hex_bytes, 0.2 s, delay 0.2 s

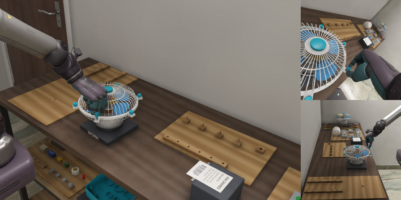R -162 596 899, -1 100 0, 98 1 -20, 1, tips 15 36 124, 16 60 125, 7 45 63, -10 43 55, -22 42 51. Base. Camera 751, 2 52 86, 100 -3 0

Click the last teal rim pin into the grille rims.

8077FA82E800800800FFF800800800800800800800800800800800800800800800800800800
